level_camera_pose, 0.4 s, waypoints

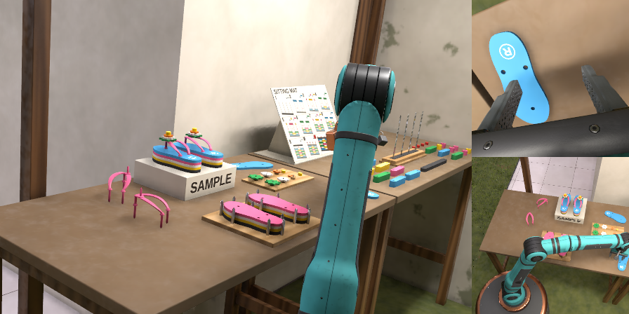R 429 454 1727, 0 100 -1, -70 -1 -72, 74. Camera 526, 3 25 97, 99 -11 0
R607613682500600499430499428074

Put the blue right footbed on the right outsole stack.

R617618693500600500429500429074
